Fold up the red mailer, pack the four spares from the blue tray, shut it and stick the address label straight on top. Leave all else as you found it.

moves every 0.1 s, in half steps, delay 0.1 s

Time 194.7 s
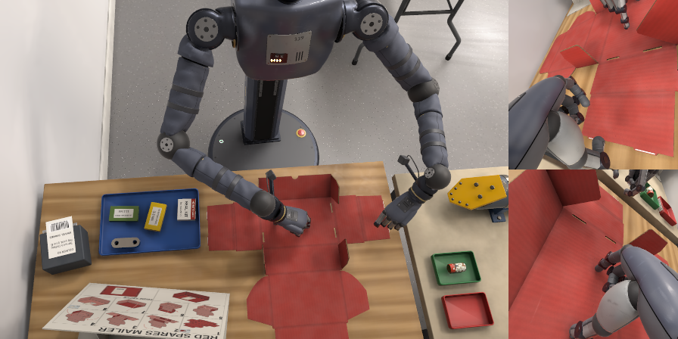C566 R543841352500600499600500491059t515495624i513595625m506543573r491540565l479539559e453789394 L617837355494600495577508563030t516484607i516422607m506456574r490459566l478460560e647794448

L500522497500500500500
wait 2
L500502494
hold
L498504493
L499506492
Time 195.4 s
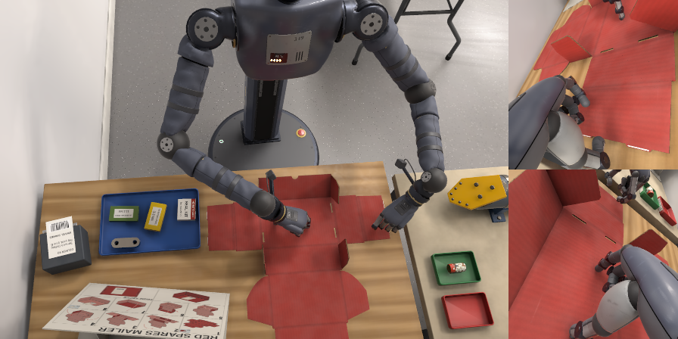C566 R543841352500600499600500491059t515495624i513595625m506543573r491540565l479539559e453789394 L617842355494600494577508563030t516484607i516422607m506456574r490459566l478460560e645796448

L501504490
hold
hold
hold
L501512496
L503522497
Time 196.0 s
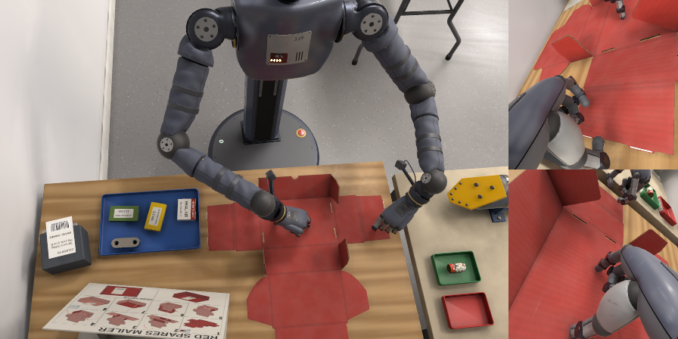C566 R543841352500600499600500491059t515495624i513595625m506543573r491540565l479539559e453789394 L617842354494600494577508563030t516484607i516422607m506456574r490459566l478460560e645796447

L503526497
L500522497
L493514496
L485508496
L481508494
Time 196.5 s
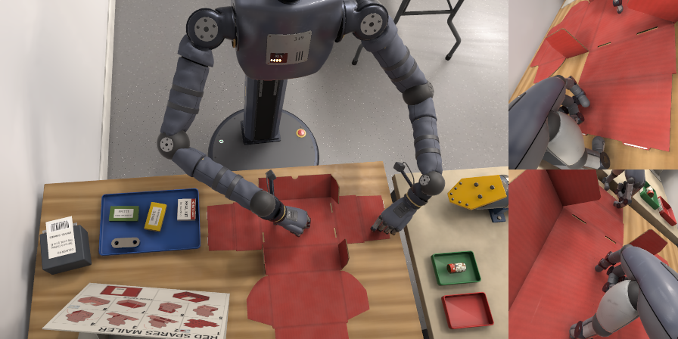C566 R543841352500600499600500491059t515495624i513595625m506543573r491540565l479539559e453789394 L617846354494600494577508563030t516484607i516422607m506456574r490459566l478460560e644797447

L478508495
L480508493
Lt503497499
L482510493
R489540504 Lt504495498
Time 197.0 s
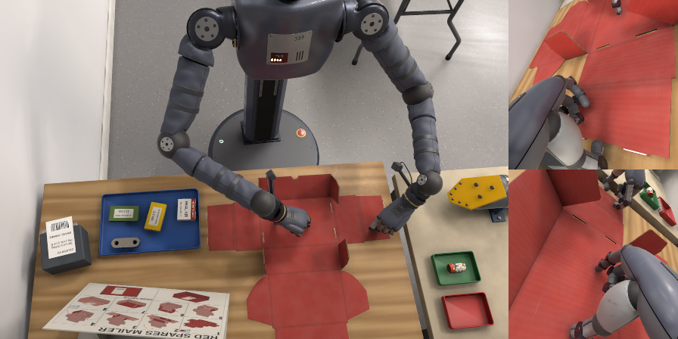C566 R544841352500600498600499491060t515494624i513595625m506543573r491540565l479539559e453789395 L616846354495600494577508563032t513487608i516422607m506456574r490459566l478460560e644798447

Lt505495498
Lt506494498
hold
Lt506494497
Lt506495498
R493540505t500506501 L485508496
Rr499500499 L484504494t506495497
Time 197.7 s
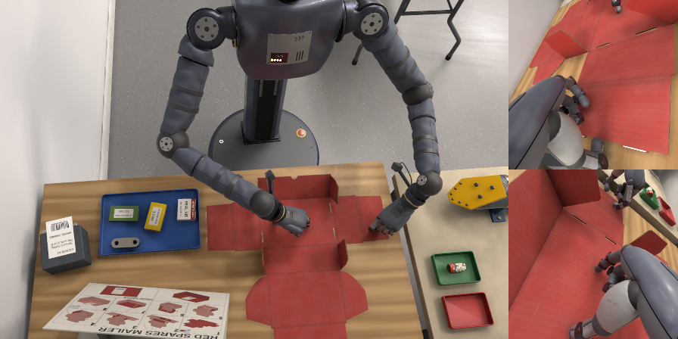C566 R543841352501600498600499491061t515493624i513594625m506543573r491540565l479539559e453789395 L616846354495600494578508563030t514484607i516422607m506456574r490459566l478460560e643798447

Rm500500499 L482500493t507495497
L481494492
Rt500506501 L480486493
L477478493
Rm500500501 L475476495
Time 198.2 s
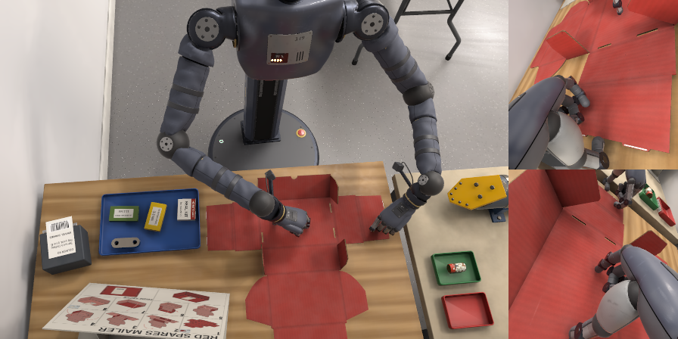C566 R543841352501600498600499491061t515493623i513594625m506543572r490540564l479539559e453789395 L616844354495600494578508563029t515484608i516422607m506456574r490459566l478460560e644797447

Rr500500501 L474474494
L471472494t507496496
L470474493502500501500
L477484493
L501506496
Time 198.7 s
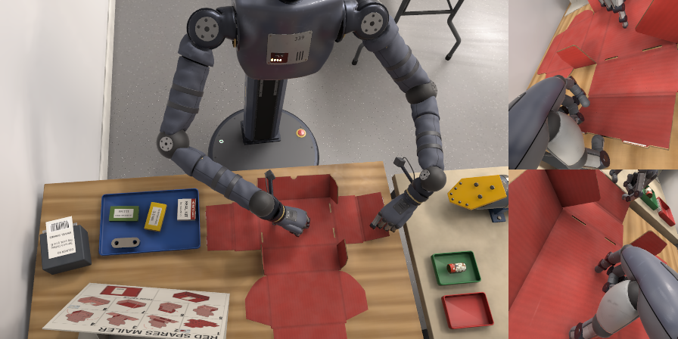C566 R543842352501600498600499491061t515492623i513594625m506543573r490540565l479539559e453789395 L614836354495600494578508562028t517482606i516422607m506456574r490459566l478460560e645795446

L528528498t504499498
L528540498t502501499
L511542496t499503500
L501542496t495505502
R495540506 L498540496
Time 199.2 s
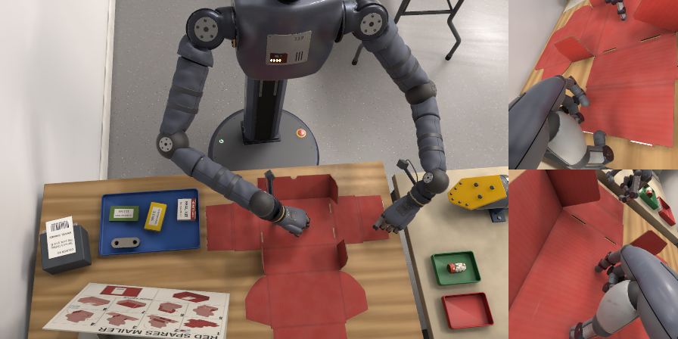C566 R543842352501600498600499491061t515493623i513594625m506543573r490540565l479539559e453789395 L617841354494600495578508562025t521480605i516422607m506456574r490459566l478460560e645796446

L490526497t496503501
L480512496
L483506496
R493540505 L490506494
hold
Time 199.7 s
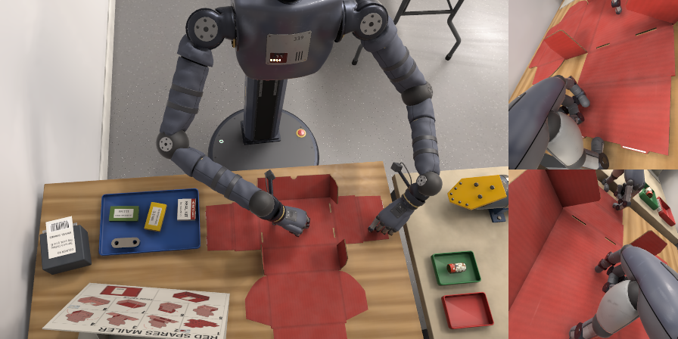C566 R543842352501600498600499491061t515493623i513594625m506543573r490540565l479539559e453789395 L615846354494600494578508563030t514484607i516422607m506456574r490459566l478460560e643798447

Lt502499500
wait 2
L491506495t503498499
L488502495
L488494495
L488486495
L487478494t504497499
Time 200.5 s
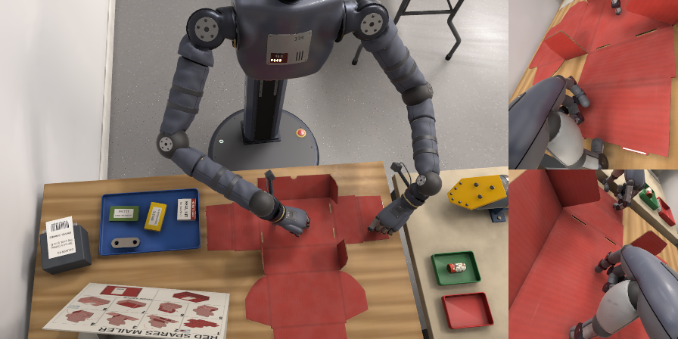C566 R543842352501600498600499491061t515492623i513594625m506543573r490540565l479539559e453789395 L615845354495600495578508562031t514485607i516422607m506456574r490459566l478460560e643798447

L484470494
L477458493t505497498
L474452494
L478468495
hold
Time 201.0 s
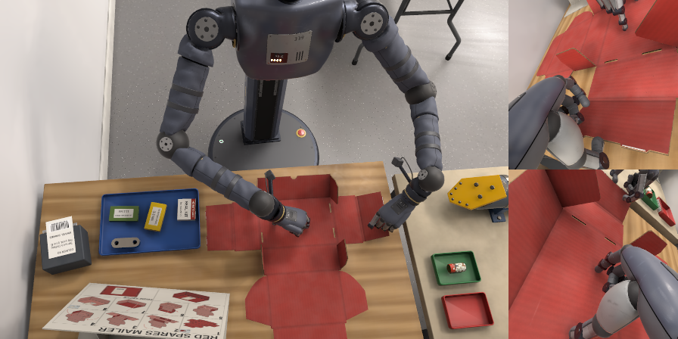C566 R543842352501600498600499491061t515493623i513594625m506543573r490540565l479539559e453789395 L612835354494600494578508562029t516483607i516422607m506456574r490459566l478460560e645795446

hold
hold
L484484494
L471460494t502501500
L461452493
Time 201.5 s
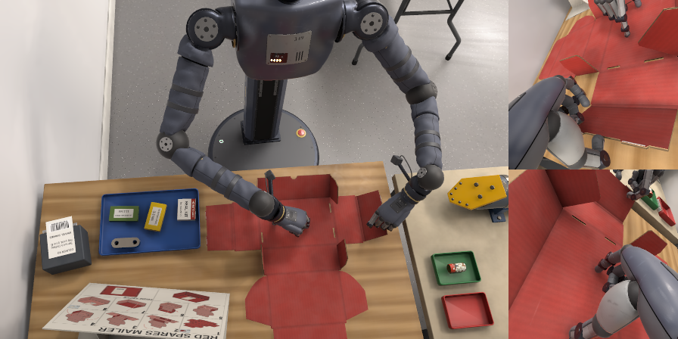C566 R543842352501600498600499491061t515493623i513594625m506543573r490540565l479539559e453789395 L610832353494600495578508562028t517482606i516422607m506456574r490459566l478460560e645795445

L458452493
L453452494t501501500
L447454492
L438462492
L434468491t500501500
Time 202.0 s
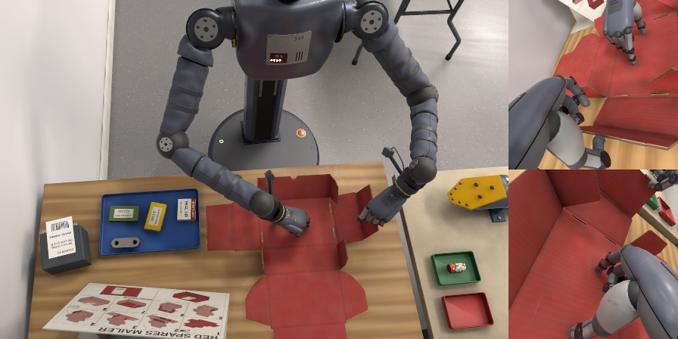C566 R543842352501600498600499491061t515493623i513594625m506543573r490540565l479539559e453789395 L598818353494600495578508562029t517484607i516422607m506456574r490459566l478460560e644793440

L432474490
L430480490
L430492490
L432504490t500500499
L434510491t499500499
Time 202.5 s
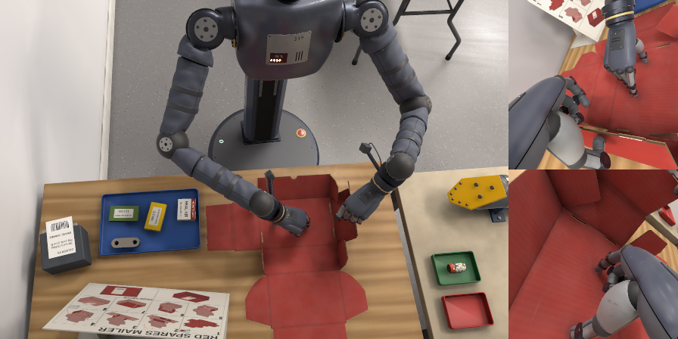C566 R543842352501600498600499491061t515493623i513594625m506543573r490540565l479539559e453789395 L579811352494600495578508562030t517484607i516422607m506456574r490459566l478460560e637794431

L439508488
L471490475
L505472463498502499500
L519478456494510498500
L520494454490520494500
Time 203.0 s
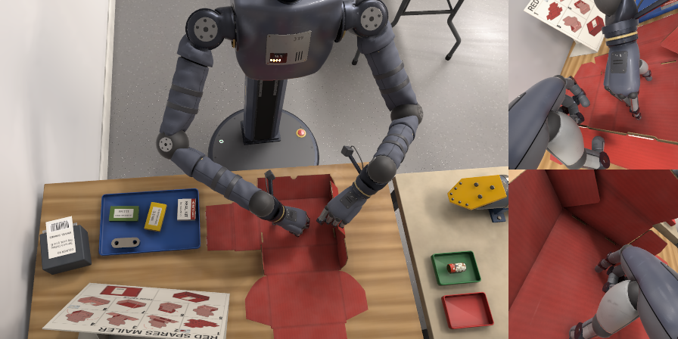C566 R543842352501600498600499491061t515493623i513594625m506543573r490540565l479539559e453789395 L569808347495600494578508562029t516484607i516422607m506456574r490459566l478460560e630793423

L520508452487526491500
L519516450485528490500t500501500
L519520450485530490500
L519518450483530489500
L517518452483530489500
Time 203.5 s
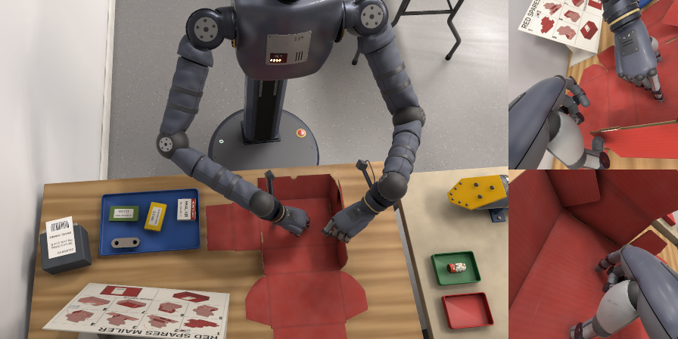C566 R543842352501600498600499491061t515493623i513594625m506543573r490540565l479539559e453789395 L574809335500598483591507541030t516484607i516422607m506456574r490459566l478460560e629788417

L516520453483530489500
L518522455485528490500
L515526460488524492500
L512532471491516495500t500499500
L507538482494510498500
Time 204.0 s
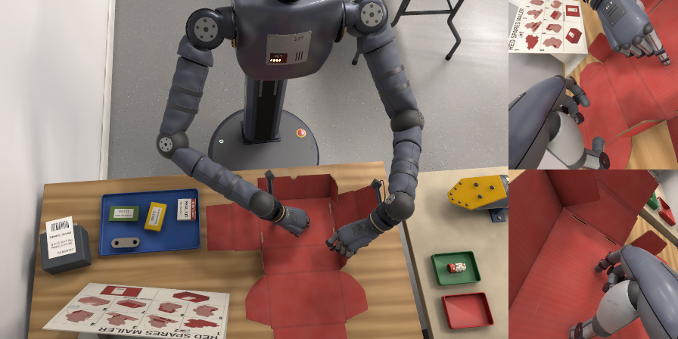C566 R543842352501600498600499491061t515493623i513594625m506543573r490540565l479539559e453789395 L579813324503595468599502514030t516484607i516422607m506456574r490459566l478460560e625784411

L503544490
L501546493
L501548496
L501548496
L501548496
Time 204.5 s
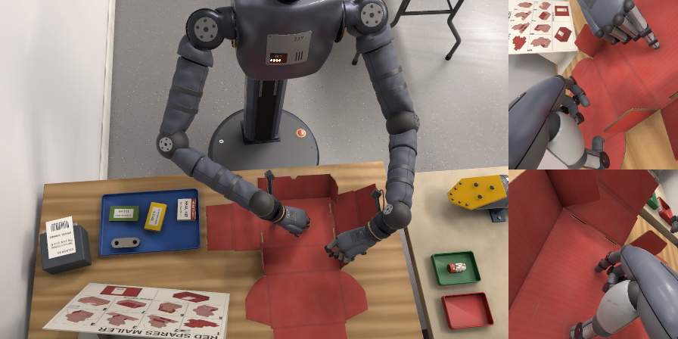C566 R543842352501600499600499491061t515493623i513594625m506543573r490540565l479539559e453789395 L579824322502594466599501510029t516483607i516422607m506456574r490459566l478460560e622787412

L501544496
L501528496
hold
hold
hold
hold
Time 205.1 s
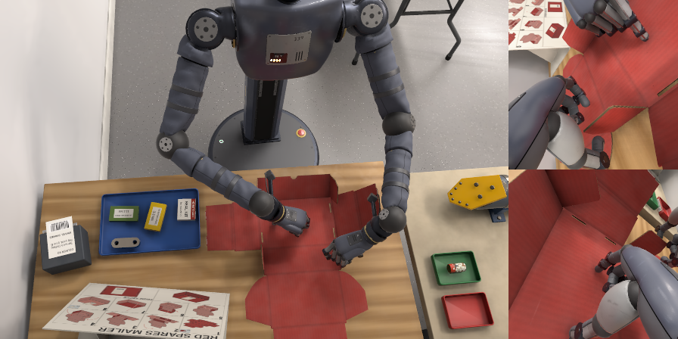C566 R543842352501600498600499491061t515493623i513594625m506543573r490540565l479539559e453789395 L579831322502594465599501510029t516483607i516422607m506456574r490459566l478460560e621789413

L504506495
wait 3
Lt501494499i501505500
hold
Li501505500
Li500505500
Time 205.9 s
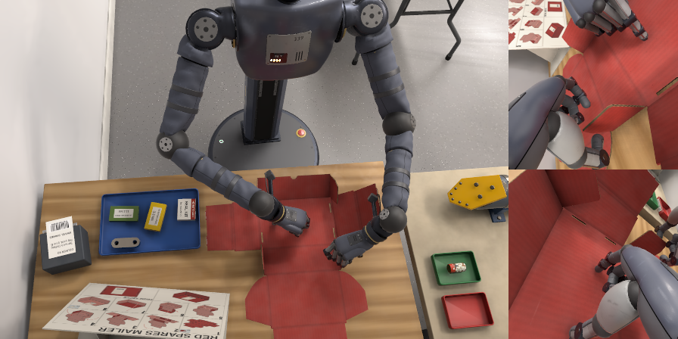C566 R543842352501600499600499491061t515493623i513594625m506543573r490540565l479539559e453789395 L580832322502594465599501510023t517480606i517425608m506456574r490459566l478460560e621789413

Li500505500
Lt500501500i501505500
Lt499504500i500505500
Li500505500
Li500505500
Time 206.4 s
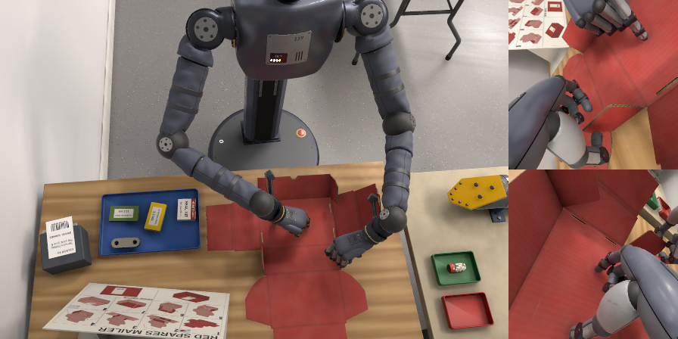C566 R543842352501600499600499491061t515493623i513594625m506543573r490540565l479539559e453789395 L580832322502594465599501510019t517479606i517433608m506456574r490459566l478460560e621789413

Li501505500
Lt500501500i501505500
Li501505500
Li500505500
Li500505500
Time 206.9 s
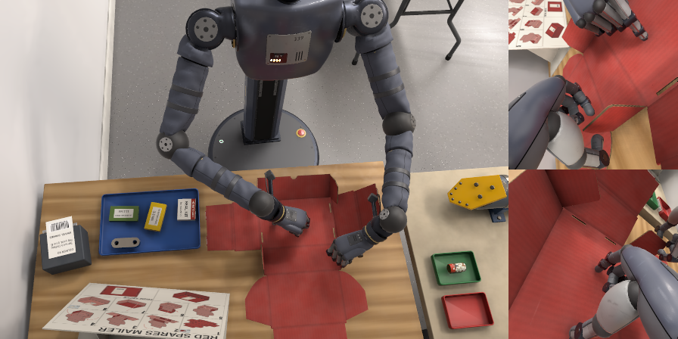C566 R543842352501600499600499491061t515493623i513594625m506543573r490540565l479539559e453789395 L580832322502594465599501510018t516482606i518440608m506457574r490459566l478460560e621789413

Li500505500
Li501505500
Li501505500
Lt500496500i501503498m500500499
Lt500498500i500502499m500500501
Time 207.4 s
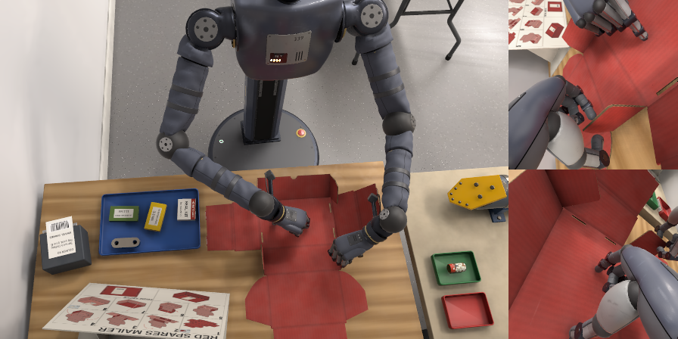C566 R543842352501600499600499491061t515493623i513594625m506543573r490540565l479539559e453789395 L580832322502594465599501510015t516482606i519447608m506457574r490459566l478460560e621789413

Lt501496500i500501500
Lt501495500m500500501
hold
Lt501495500
Lt501495500
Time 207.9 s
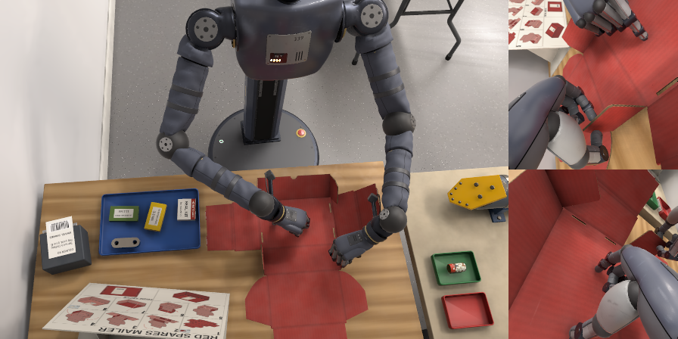C566 R543842352501600499600499491061t515493623i513594625m506543573r490540565l479539559e453789395 L580832322502594465599501510008t517475606i519449608m506457575r490459566l478460560e621789413

Lt501495500
Lt500495500
Lt500495500
Lt500495500
Lt500495500
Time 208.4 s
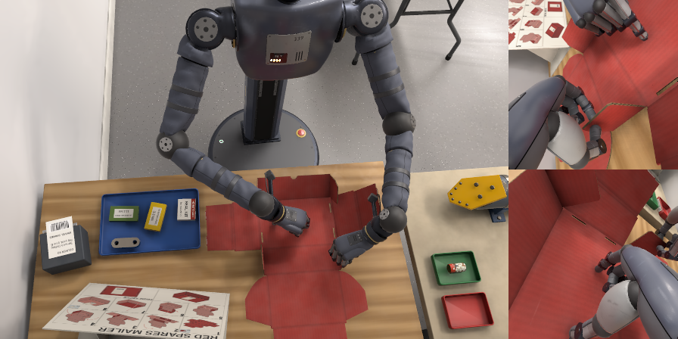C566 R543842352501600498600499491061t515493623i513594625m506543573r490540565l479539559e453789395 L580832322502594465599501510001t518468607i519449608m506457575r490459566l478460560e621789413

Lt500495500
Lt500499500
Lt500493496i501507495m500500498r500500499l501500499
Lt501487492i502513491m500500497r500500497l501500497
Lt502483489i504516488m500500497
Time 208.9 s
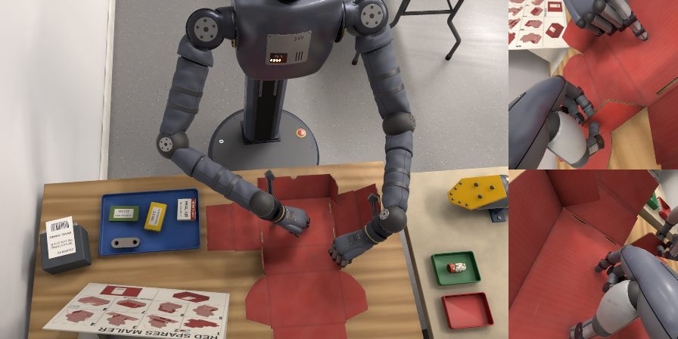C566 R543842352501600498600499491061t515493623i513594625m506543573r490540565l479539559e453789395 L580832322502594465599501510000t518464607i519449608m506457574r490460566l478460559e621789413

Lt502484490m500500497r500500497
Lt502483490i503517488m500500497r500500497l501500498
L502500501m500500497l501500498
L501494511m500500497r500500497l500500498
L499490523501500498500t502483489m500500497r500500497l500500498
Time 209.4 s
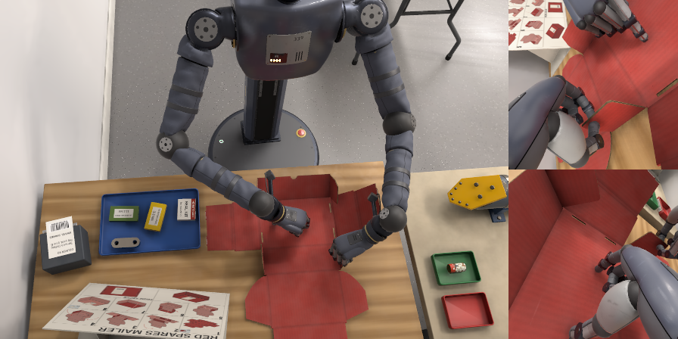C566 R543842351501600499600499491061t515493623i513594625m506543573r490540565l479539559e453789395 L579831322502594465599501510000t518463607i520450608m506457569r490460561l479460555e621789413

L500488531
L499490538m500500497r500499497l500499498
L498492546
L497498550
L497508553i504516486m500499498r500499499l500499498
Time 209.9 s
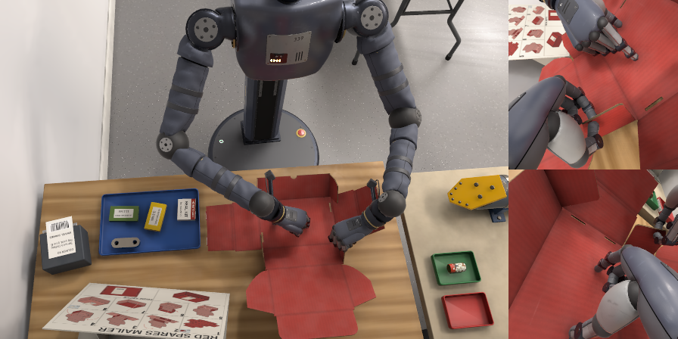C566 R543841352501600499600499491061t515493623i514594625m506543573r490540565l479539559e453789395 L579827332503594465599501510000t517463607i520450609m506456565r490459557l478459552e628792420

L497516553
L498524551
L500532547t504483489m500499499r499499499
L499538541
L500540531
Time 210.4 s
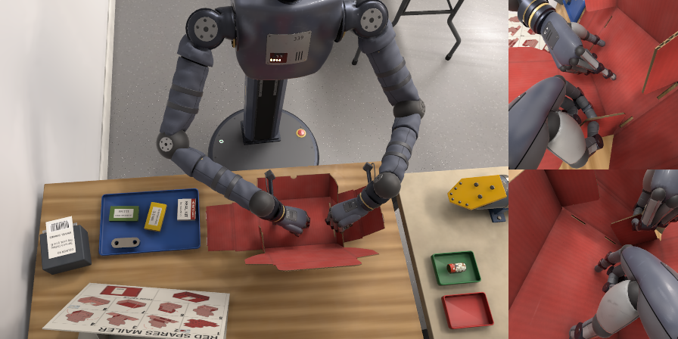C566 R543841352501600499600499491061t515493623i514595625m506543573r490540565l479539559e453789395 L578830346503593465599501510000t517463606i519449608m506455563r490458556l478459551e634796430

L500538521
L502532513
hold
L501514496
hold
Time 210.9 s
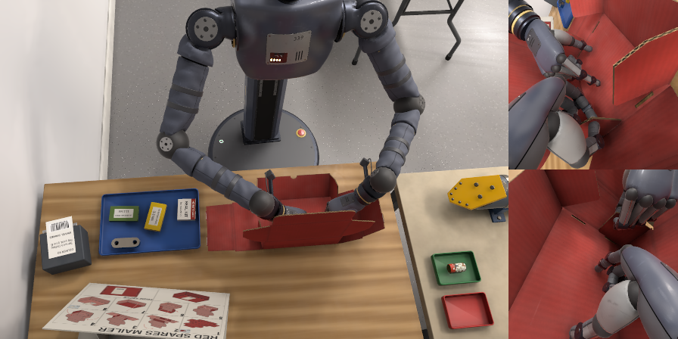C566 R543842352501600498600499491061t515493623i513595625m506543573r490540565l479539559e453789395 L577834351503594465600501510000t518464606i519450608m506455563r490458556l478458551e636799436

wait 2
L503518497
L504526501501498498500
L504530501503496500500
R495532503 L503536500
R495496503 L503540500
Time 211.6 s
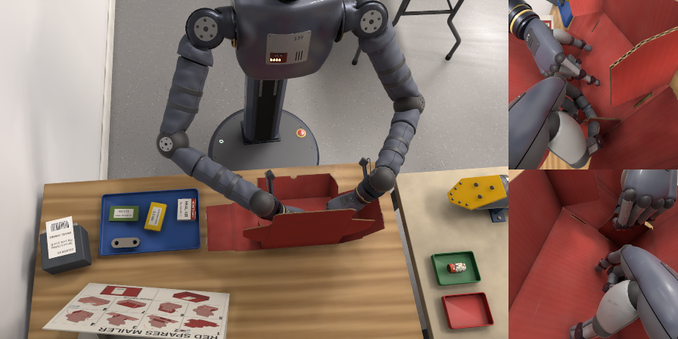C566 R543842352501600498600499491061t515494623i513595625m506543573r490540565l479539559e453789395 L577835352503593464599501511000t517463605i519449607m506455563r490458556l478458551e636799437

R496452502 L504542498i504516489r500499500
R500412497501500498500 L506544500
R500400497501504498500t500499500i500501500m500500501r500500501l500500501 L504546501
R493418499502512494500t500499500 L504548501
R494458498502512494500m500500501
